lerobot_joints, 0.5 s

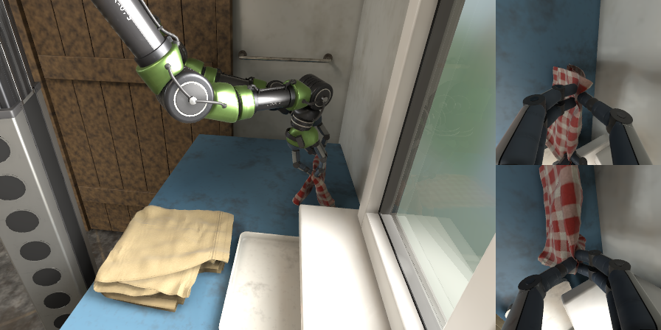R joints -7 23 67 10 -101 44, 633 -172 161, 35 -25 -90, 73 -53 43, 0, tips 0 -11 143, 12 4 144, -12 3 145. L joints -19 28 49 52 -19 122, 721 -49 161, 36 -25 -90, 73 -52 44, 0, tips 0 6 145, 12 -9 146, -12 -9 146. Torso joints 776. Base. Camera 173 -811 597, 32 82 -48, 94 -35 2
{"right_j1.pos": -7.4, "right_j2.pos": 23.3, "right_j3.pos": 67.2, "right_j4.pos": 9.9, "right_j5.pos": -100.6, "right_j6.pos": 44.1, "right_grip.pos": 0, "right_thumb_x.pos": 0.0, "right_thumb_y.pos": -10.5, "right_thumb_z.pos": 143.2, "right_index_x.pos": 11.5, "right_index_y.pos": 4.0, "right_index_z.pos": 144.1, "right_middle_x.pos": -11.5, "right_middle_y.pos": 3.0, "right_middle_z.pos": 144.9, "left_j1.pos": -19.2, "left_j2.pos": 28.3, "left_j3.pos": 48.7, "left_j4.pos": 52.3, "left_j5.pos": -18.8, "left_j6.pos": 122.3, "left_grip.pos": 0, "left_thumb_x.pos": 0.0, "left_thumb_y.pos": 6.4, "left_thumb_z.pos": 144.6, "left_index_x.pos": 11.5, "left_index_y.pos": -9.4, "left_index_z.pos": 146.1, "left_middle_x.pos": -11.5, "left_middle_y.pos": -8.9, "left_middle_z.pos": 146.2, "t1.pos": 776.1, "forward.pos": 0.0, "left.pos": 0.0, "turn_left.pos": 0.0}

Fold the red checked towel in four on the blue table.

{"right_j1.pos": -8.6, "right_j2.pos": 18.4, "right_j3.pos": 69.2, "right_j4.pos": 7.2, "right_j5.pos": -94.7, "right_j6.pos": 44.3, "right_grip.pos": 0, "right_thumb_x.pos": 0.0, "right_thumb_y.pos": 0.2, "right_thumb_z.pos": 138.1, "right_index_x.pos": 11.5, "right_index_y.pos": -3.8, "right_index_z.pos": 140.5, "right_middle_x.pos": -11.5, "right_middle_y.pos": -5.7, "right_middle_z.pos": 140.6, "left_j1.pos": -19.8, "left_j2.pos": 25.7, "left_j3.pos": 45.6, "left_j4.pos": 83.4, "left_j5.pos": -14.9, "left_j6.pos": 91.2, "left_grip.pos": 0, "left_thumb_x.pos": 0.0, "left_thumb_y.pos": -8.8, "left_thumb_z.pos": 136.8, "left_index_x.pos": 11.5, "left_index_y.pos": 2.6, "left_index_z.pos": 141.3, "left_middle_x.pos": -11.5, "left_middle_y.pos": 3.6, "left_middle_z.pos": 140.7, "t1.pos": 776.1, "forward.pos": -0.2, "left.pos": 0.0, "turn_left.pos": 0.0}
